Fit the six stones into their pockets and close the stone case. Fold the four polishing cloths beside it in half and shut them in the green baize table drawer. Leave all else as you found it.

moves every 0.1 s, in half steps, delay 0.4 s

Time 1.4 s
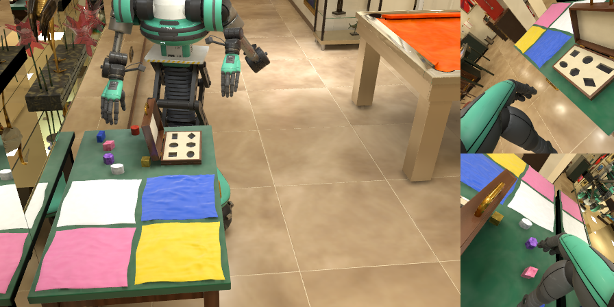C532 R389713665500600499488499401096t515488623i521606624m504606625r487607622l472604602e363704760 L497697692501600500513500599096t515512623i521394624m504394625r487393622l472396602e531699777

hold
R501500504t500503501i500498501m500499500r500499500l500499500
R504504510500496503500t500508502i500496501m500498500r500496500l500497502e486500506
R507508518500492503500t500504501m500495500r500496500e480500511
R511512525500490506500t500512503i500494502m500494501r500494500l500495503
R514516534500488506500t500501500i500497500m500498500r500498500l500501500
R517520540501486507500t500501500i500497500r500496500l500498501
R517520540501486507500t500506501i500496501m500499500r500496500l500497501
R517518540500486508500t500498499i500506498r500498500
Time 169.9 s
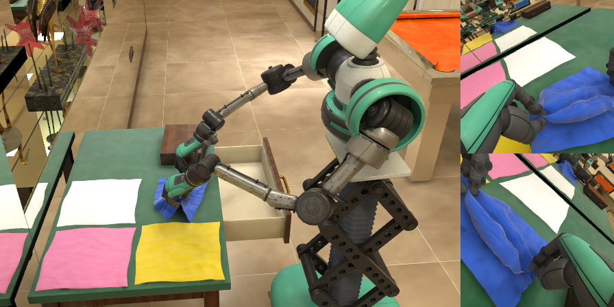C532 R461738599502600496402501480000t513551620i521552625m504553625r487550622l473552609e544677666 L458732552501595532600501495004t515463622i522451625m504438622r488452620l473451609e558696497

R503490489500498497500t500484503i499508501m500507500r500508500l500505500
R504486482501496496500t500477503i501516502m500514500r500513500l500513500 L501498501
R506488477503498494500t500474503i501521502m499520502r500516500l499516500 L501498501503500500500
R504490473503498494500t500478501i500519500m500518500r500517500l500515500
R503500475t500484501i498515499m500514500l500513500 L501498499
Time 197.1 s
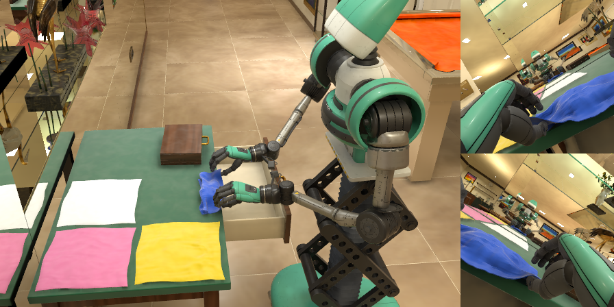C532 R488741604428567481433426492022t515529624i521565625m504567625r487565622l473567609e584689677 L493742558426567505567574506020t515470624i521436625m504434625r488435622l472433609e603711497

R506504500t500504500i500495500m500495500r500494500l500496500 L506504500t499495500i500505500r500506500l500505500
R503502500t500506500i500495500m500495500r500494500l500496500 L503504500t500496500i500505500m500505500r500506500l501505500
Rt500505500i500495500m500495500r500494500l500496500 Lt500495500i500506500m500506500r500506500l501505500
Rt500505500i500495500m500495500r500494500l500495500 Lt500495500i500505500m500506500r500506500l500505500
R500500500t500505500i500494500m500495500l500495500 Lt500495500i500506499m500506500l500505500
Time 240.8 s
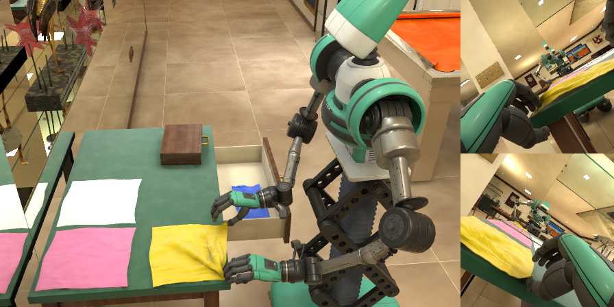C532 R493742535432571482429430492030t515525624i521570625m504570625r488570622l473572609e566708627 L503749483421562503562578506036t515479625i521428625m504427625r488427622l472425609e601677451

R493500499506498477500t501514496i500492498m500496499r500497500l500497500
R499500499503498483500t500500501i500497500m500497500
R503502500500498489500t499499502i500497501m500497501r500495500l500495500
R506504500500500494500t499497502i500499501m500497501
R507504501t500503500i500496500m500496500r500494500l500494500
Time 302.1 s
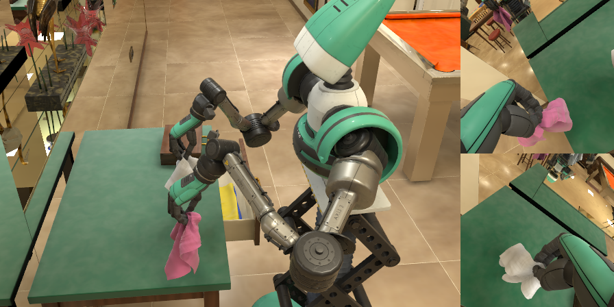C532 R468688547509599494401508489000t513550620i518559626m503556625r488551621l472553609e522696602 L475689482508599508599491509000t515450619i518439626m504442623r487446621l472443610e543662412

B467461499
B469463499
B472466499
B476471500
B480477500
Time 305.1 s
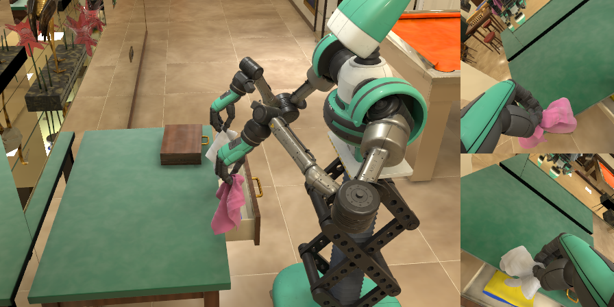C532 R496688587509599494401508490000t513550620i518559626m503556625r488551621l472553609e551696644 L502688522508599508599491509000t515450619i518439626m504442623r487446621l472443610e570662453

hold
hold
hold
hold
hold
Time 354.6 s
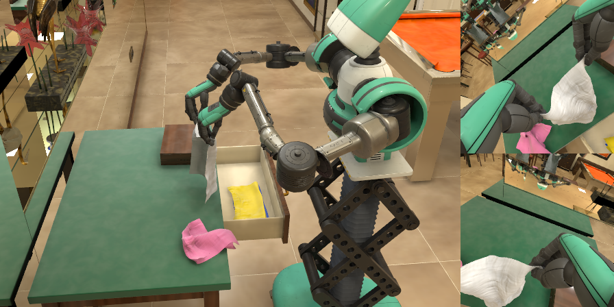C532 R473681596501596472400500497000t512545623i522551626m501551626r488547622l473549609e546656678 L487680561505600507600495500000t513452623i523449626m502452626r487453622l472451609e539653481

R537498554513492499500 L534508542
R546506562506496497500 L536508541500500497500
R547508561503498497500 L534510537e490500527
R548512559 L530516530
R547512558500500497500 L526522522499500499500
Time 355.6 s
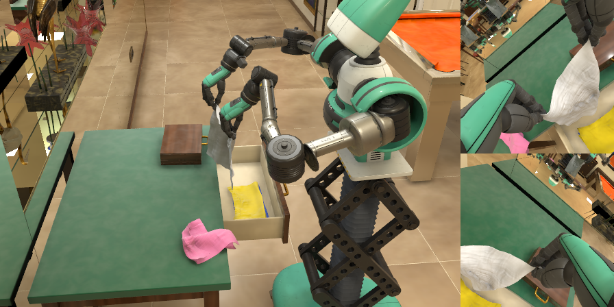C532 R488680620506600494402505481000t512545623i522551626m501551626r488547622l473549609e564647692 L503685578507600507600493500000t513452623i523449626m502452626r487453622l472451609e535656493

R530562521501500496500 L508548503
R518572513 L504548499
R509572508500500497500 L501548499e507514493
R503564506 L500540497500500497500
R501552504501500499500 L500532497
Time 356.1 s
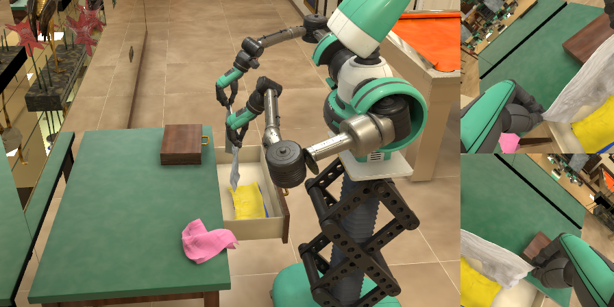C532 R501690633509599495402508480000t512546623i522552626m501551626r488547622l473549609e584635697 L508697581509599507600491500000t513452623i523449626m502452626r487453622l472451609e536662494

R500536503 L500522494
R499520501 L500512494
R499510501 L499506496
hold
hold
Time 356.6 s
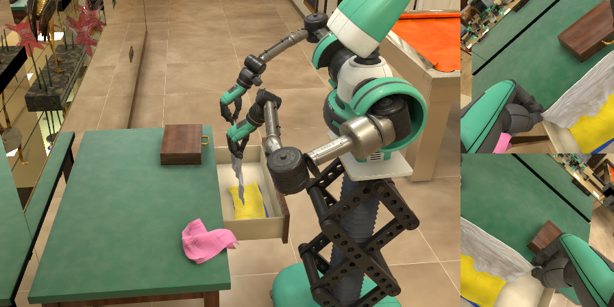C532 R503705634511599495402510480000t512546623i522552626m501551626r488547622l473549609e583636697 L508707582511599507599489500000t513452623i523449626m502452626r487453622l472451609e538665494

L499498496
hold
hold
hold
hold
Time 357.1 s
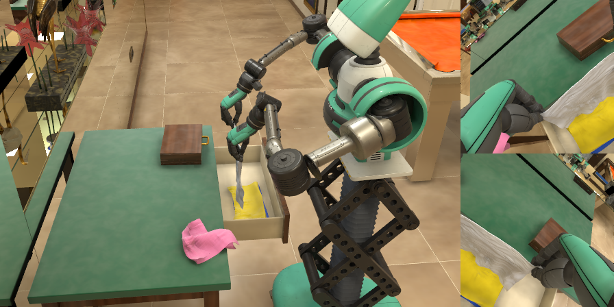C532 R503708634512599495403510480000t512546623i522552626m501551626r488547622l473549609e583637697 L508709582511599507599489500000t513452623i523449626m502452626r487453622l472451609e538666493

hold
hold
hold
hold
hold
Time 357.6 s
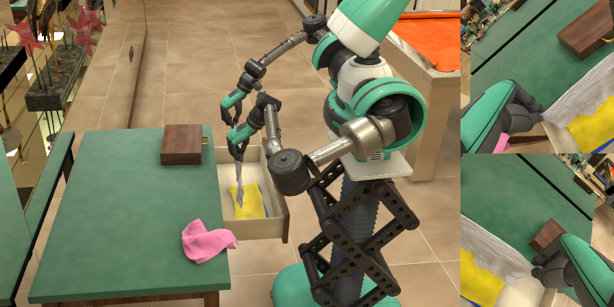C532 R503708634512599495403510480000t512546623i522552626m501551626r488547622l473549609e583637697 L508708582511599507599489500000t513452623i523449626m502452626r487453622l472451609e538666493

hold
hold
hold
hold
hold
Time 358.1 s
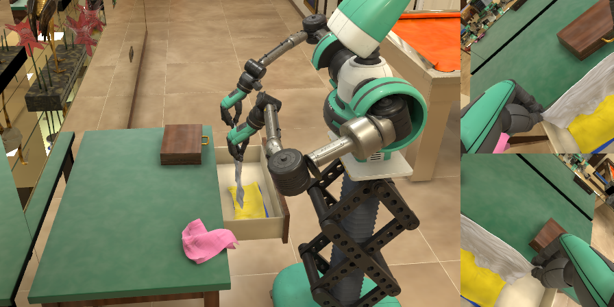C532 R503708634512599495403510480000t512546623i522552626m501551626r488547622l473549609e583637697 L508708582511599507599489500000t513452623i523449626m502452626r487453622l472451609e538666493

hold
hold
hold
hold
hold
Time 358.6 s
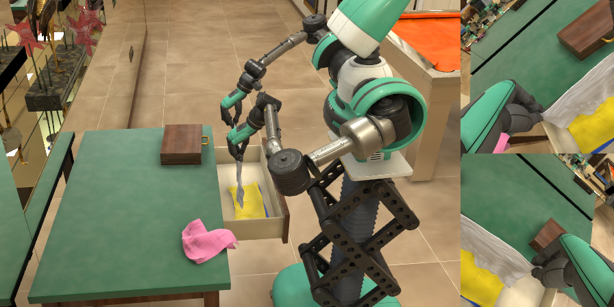C532 R503708634512599495403510480000t512546623i522552626m501551626r488547622l473549609e583637697 L508708582511599507599489500000t513452623i523449626m502452626r487453622l472451609e538666493

hold
hold
hold
hold
R496504501 L496506496
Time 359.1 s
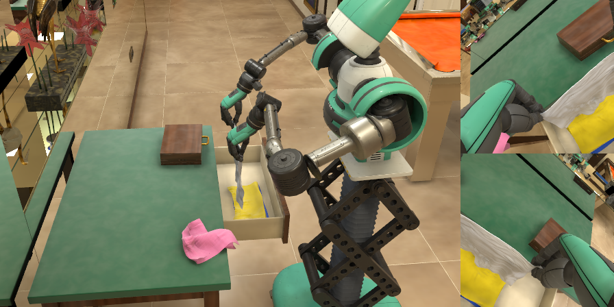C532 R503708634512599495403510480000t512546623i522552626m501551626r488547622l473549609e583637697 L508708582511599507599489500000t513452623i523449626m502452626r487453622l472451609e538666493

R492512500 L493512496
R487524499 L489524494
R484532496 L484532496
R483540494501502499500 L484542496
R484546496 L486544497
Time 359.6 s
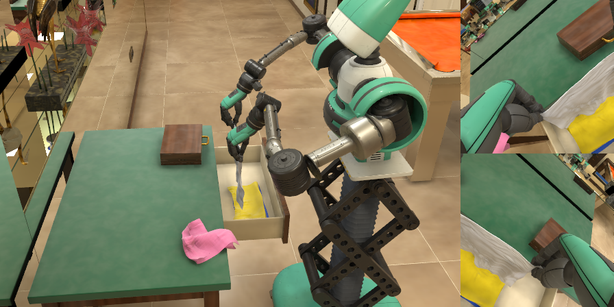C532 R503709634512599495403510480000t512546623i522552626m501551626r488547622l473549609e582638697 L508710582511599507599489500000t513452623i523449626m502452626r487453622l472451609e538667493

R492548497 L492546497499500499500
R499546499501500499500 L500546497e504510501
R511542500500500497500 L513544499500500497500
R523538503501500496500 L523538500500500497500
R531534503501500496500 L531534503499500496500
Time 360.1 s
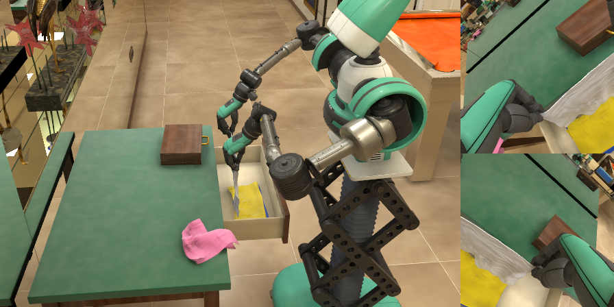C532 R500719633513599496402511481000t512546623i522552626m501551626r488547622l473549609e577644696 L505720581511599507599489500000t513452623i523449626m502452626r487453622l472451609e540670494

R534532503 L534532503499500496500
R538532504500500497500 L537532503500500494500
R535532504501500496500 L535530504
R535532504501498496500 L537532503500500497500
R534532503501498496500 L535532501500500497500
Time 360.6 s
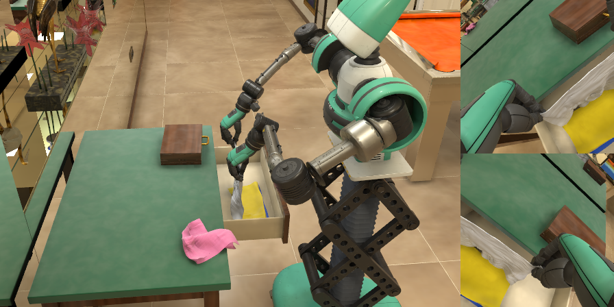C532 R504728633516599496403515481000t512546623i522552626m501551626r488547622l473549609e576646696 L510729582514599506599486500000t513452623i523449626m502452626r487453622l472451609e541673494

R535532504 L534532503500500494500
R535532504501500496500 L535532504e506512503
R535532504500500494500 L535532504499500496500
R537532503 L534530503499500496500
R535532504500500497500 L535530501500500494500
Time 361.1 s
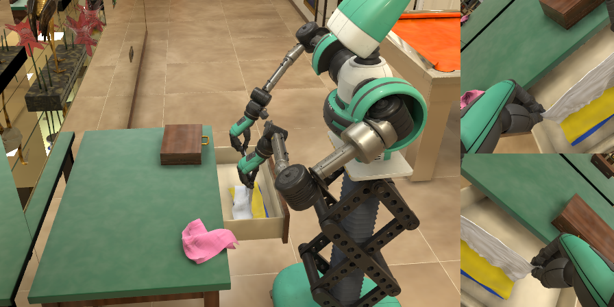C532 R515738634519598497404518481000t512546623i522552626m501551626r488547622l473549609e579645696 L520739583518598507598482500000t513452623i523449626m502452626r487453622l472451609e545680494

R535530504501500496500 L537532503
R535532504501500496500 L537532503501502496500
R535530504501500496500 L535530504
R531526503 L528526503500500497500
R523520503500500497500 L524520501500500497500
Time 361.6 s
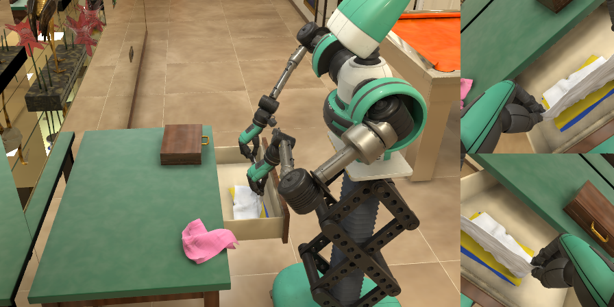C532 R524746635522597497404521481000t512546623i522552626m501551626r488547622l473549609e580646696 L529747583521598506598479500000t513452623i523449626m502452626r487453622l472451609e547684495

R516514501 L516514501500500497500
R510510501 L508508500
L506504500
hold
hold
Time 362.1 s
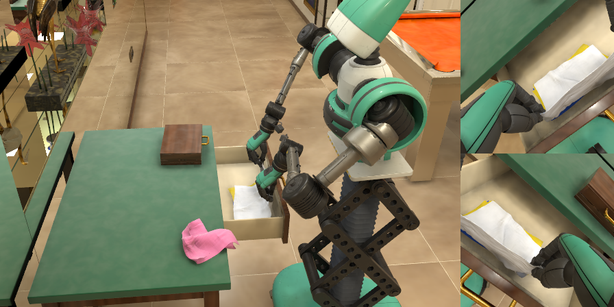C532 R531752636525597498405524481000t512546623i522552626m501551626r488547622l473549609e580647696 L536753584524597507597476499000t513452623i523449626m502452626r487453622l472451609e550687496

hold
R494502500501500499500 L493502499499500499500
R490506499 L486506500e493492504
R482510499500498497500 L476510502500500497500
R476514499501498496500 L470512502
R472518497501498496500 L463514500501500496500
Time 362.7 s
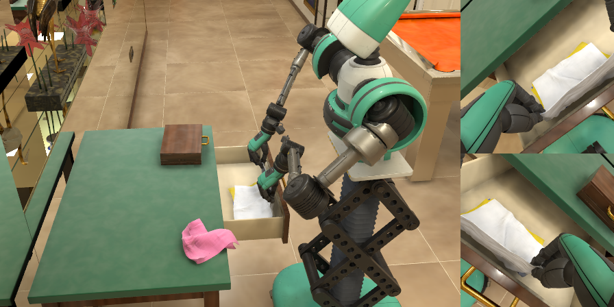C532 R531753636525597498405524481000t512546623i522552626m501551626r488547622l473549609e580647696 L537754584524597507597476500000t513452623i523449626m502452626r487453622l472451609e550688496

R470520499501500496500 L460516500
R470524499e476522490 L462520502500500497500
R473526499500500497500 L463524503499500496500
R475526500 L466526503
R476528502500500497500 L467528502500500497500
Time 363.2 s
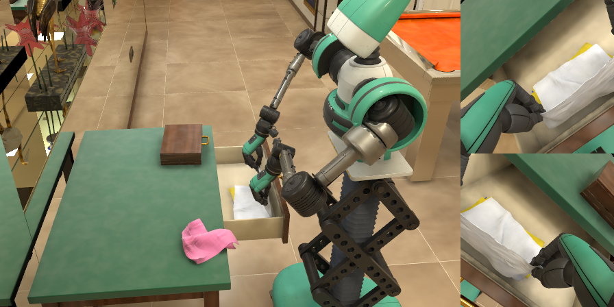C532 R525757636529596499406528480000t512546623i522551626m501551626r488547622l473549609e576653695 L529757584527596507596473500000t513452623i523449626m502452626r487453622l472451609e549686498

R475528500500500497500 L469528503
R475526500500500497500 L467528502500500497500
R475526500501500499500 L469528500500500497500
R475528500501500499500 L469528500e494498517
R476528499501500499500 L470530502500500497500
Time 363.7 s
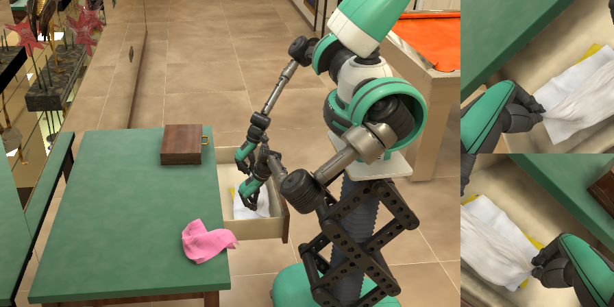C532 R519764636531595499407530480000t512546623i522551626m501551626r488547622l473549609e572658692 L521764585530595506596470500000t513452623i523449626m502452626r487453622l472451609e549687501

R477526500501500499500 L470528502
R480522500 L473524502501500499500
R483518500 L480520500
R490512499 L487514499
R494506500500500500500 L493508499
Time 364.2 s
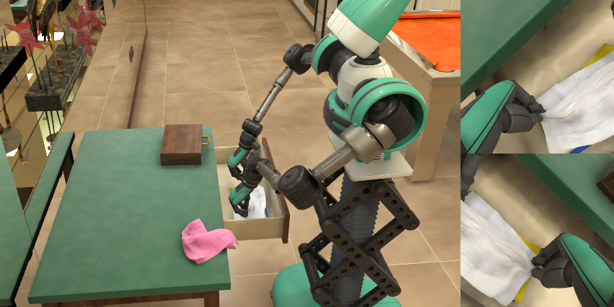C532 R513771636533594500407532480000t512546623i522551626m501551626r488547622l473549609e567664689 L513771585532594506595468499000t513452623i523449626m502452626r487453622l472451609e548687506

L496502501
hold
R500500500
hold
hold
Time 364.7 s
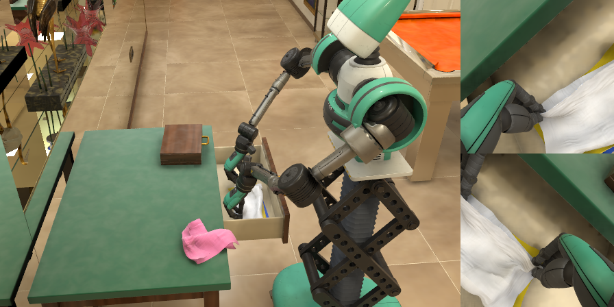C532 R509775636533594500408532480000t512546623i522551626m501551626r488547622l473549609e564668686 L509775585532594507595468499000t513452623i523449626m502452626r487453622l472451609e548688510

L499500499
R497500500500500503500t507532482m504488494 L496500499500500503500t506468482i496522489
R494498500499500507500t506523488i497485493m503491495r500503500l499503500 L493500499500500506500t505478488i497515493m503507495r500497500l499497500
R494498500497502508500t503508497i498493497m502496498r500504500l499504500 L493498499500500508500t503492497i498508497m502503498l500497500
R494498500497502508500t502491501i500506500m500505499r500508500l500508500 L493498499500500508500t502509501i499497499m501493499r500491500l500492500
R493498499499500510500t503494502i502501500m502501499r500504500l500504500 L493498499499500510500t501507501i497499499m500497499r500496500l500497500
R493496499499500510500t504489501i501505499m501506498r500508500l500506500 L494496500499500510500t502514501i498492499m501492499r500493500l500494500
R496492499499500510500t502495500i500502499m501502499r500503500l500503500 L496492501501500510500t502508501i498498499m501497500r500498500l500498500
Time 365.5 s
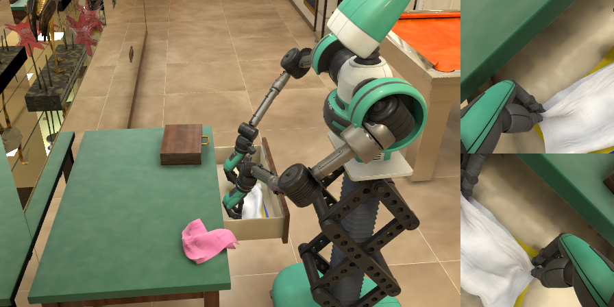C532 R509775636531595499407530480000t513546623i521551626m504552627r488548622l473550609e565668686 L508776585530595507595470499000t513452623i523449626m502451626r487453622l472450609e548688509

R497486500499500507500t500492500i500507500m500507500r500508500l500506500 L497488500501500507500t501511500i499493499m501493500r500493500l501494500
R501482501500500506500t499498500i500502500m500502501r500503500l500504500 L501482499500498506500t500503500i500497500m500497500r500496500l500495500
R504474501499502504500t499494500i500507500m500507500r500507500l500507500 L504474499500498506500t500506500i501492501m500493500r500491500l500493500
R510466501499502504500t500498500i500502500m500502500r500502500l500503500 L508466500500500506500t500502500i501497501m500496500r500496500l500495500e491488483
R517454503499500504500t500493500i500507500m500507500r500507500l500507500 L517454500499500504500t500507500i500493500m500492500r500492500l500491500e490484482
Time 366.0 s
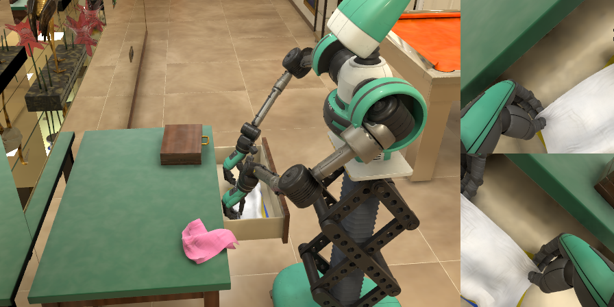C532 R507774635523597498404522480006t516536624i521557625m504558625r488557622l472559609e566668687 L506775585522597507597478499006t515464624i521443625m504443625r487444622l472443609e549688509

R524446501500500506500t500494500i500506500m500506500r500506500l500506500 L524446501499500504500i500495500e491486477
R524444501499500504500 L525444503501500504500e494488480
R521450501499500504500 L521450501500500503500
R513468501 L511468500500500503500
R506490500
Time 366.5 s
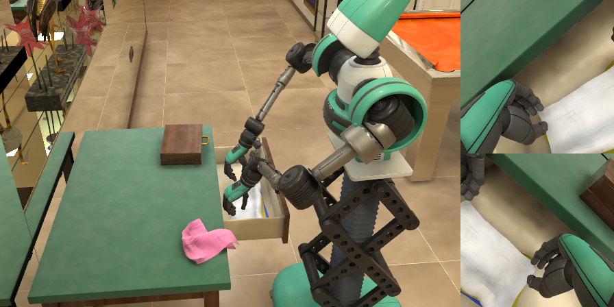C532 R508766636519598497403518481019t515530624i521564625m504564625r488564622l473566609e570663690 L507767585517598507599483500021t515471624i521436625m504435625r487435622l472433609e547686505

L500500500
hold
hold
hold
R501488499l500501500 L503486500499500501500t500501500i500499500m500499500r500499500l500499500
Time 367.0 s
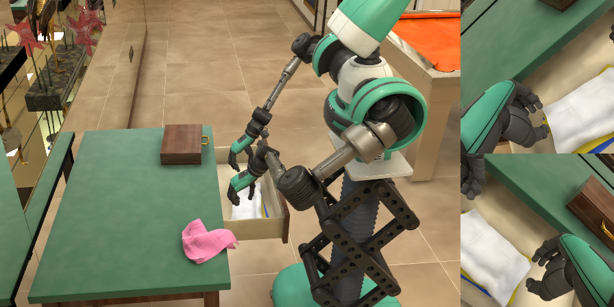C532 R513757636515599496403514481029t515525624i521569625m504569625r488569622l473571609e575655694 L511757585514599507599486500029t515475624i521432625m504431625r487431622l472429609e546684501

R500472497499500501500t500498500i500501500m500501500r500502500l500502500 L504472499500500503500t500503500i500497500m500497500r500497500l500497500
R499452496499500504500 L507450493500500506500
R497438494499500504500t500497500i500502500m500502500r500502500l500502500 L511434486500498511500i500497500r500498500
R493426484497500506500 L515432467500498517500t500502500i500498500m500498500r500498500l500498500e496478459
R489422475496500504500t500498500i500503500m500502500r500502500l500502500 L517444446500496520500t500503500i500498500m500498500r500498500l500497500e503478443
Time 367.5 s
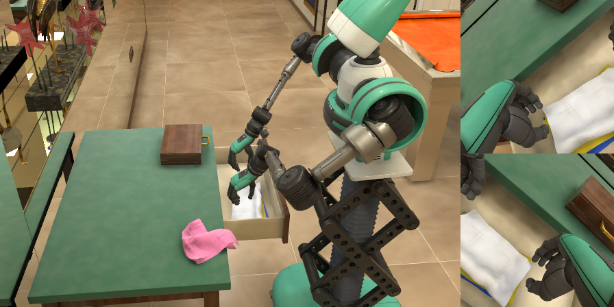C532 R513754636515599496403514481030t515525624i521569625m504569625r488570622l473572609e575654694 L512755586513599507599487500031t515476624i521430625m504430625r487430622l472428609e546684500

R480426463493500501500i500502500 L519462426499494521500i500498500m500498500r500498500e515482431
R474434455493500499500t500498500i500502500m500502500r500502500l500502500 L521476416499494524500t500503500i500498500m500498500r500498500l500498500e528486426
R471438452493500499500 L522484412499494527500i500498500m500498500r500498500e535486425
R473440451492500500500t501498500i500502500m500502500r500502500l500502500 L522486409499494527500t500502500i500498500m500498500r500498500l500498500e541486425
R473440451492500500500m500502500 L521490411497494525500e543486428
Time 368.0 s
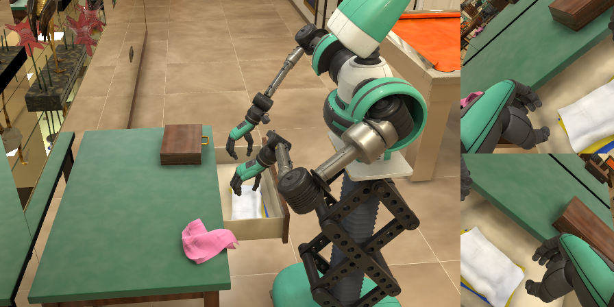C532 R510736631511599492402510481036t515521624i521572625m504572625r488573622l473575609e578646696 L515740575498600507600502503039t515480624i521427625m504426625r487426622l472424609e547679488

R471442449492500500500t500498500i500502500m500502500r500502500l500502500 L518496411497492525500t500502500i500498500m500498500r500498500l500498500e548486435
R470444445490500499500t500498500 L515506411496490527500e551490443
R469450444490498499500t500498500i500502500m500502500r500502500l500502500 L512518411496490530500t500502500i500498500m500498500r500498500l500498500e549494453
R469454441490496499500 L509526414495490531500e546498462
R470456439490496499500t500498500i500502500m500502500r500502500l500502500 L508526415494488528500t500502500i500498500m500498500r500498500l500498500e544498467
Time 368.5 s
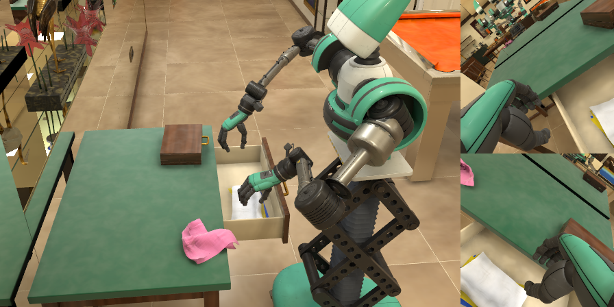C532 R504722619512598486402509480040t515519624i521575625m504575625r488575622l473577609e574648695 L519737555476597505597523507043t515482624i521424625m504424625r487424622l472421609e555676473

R470456439489498497500 L507526414494488528500t500502500e541498473
R470460442489498497500t500498500 L508526415494488528500t500502500i500498500m500498500r500498500l500498500e537500477
R474464449490496499500r500501500 L507522428494490525500
R479470459493496499500 L505516443496492521500
R487482473 L501510462497494514500
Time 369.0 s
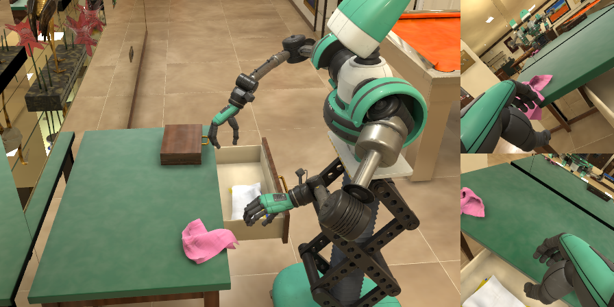C532 R496710604514597478403508477045t515517624i521577625m504577625r487578622l473580609e564655690 L520741532452588498587548515049t515485624i521421625m504421625r487421622l472419609e567674460

R491488483497500500500 L501508476499496507500
hold
hold
R500500500 L500500500
hold
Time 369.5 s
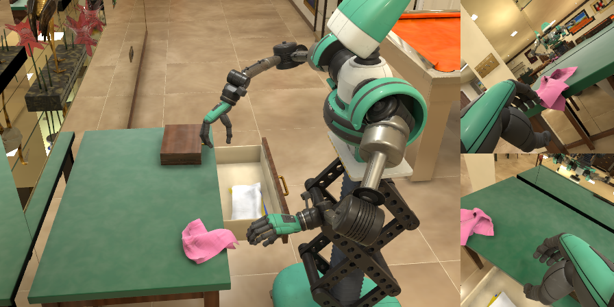C532 R490702592516595473404509474047t515516624i521578625m504578625r487579622l473580609e554659684 L521745516437577491575563519051t515486624i521420625m504420625r487420622l472417609e575674456

L500500500499500501500
L497498497500504503500
L493498496500510506500t500499500i500501500m500501500r500501500l500501500
L486498492499520507500
L479500490499526510500i500502500m500502500l500502500e520480480
L476500487497530514500t500495500i500502500m500501500r500501500e523480480
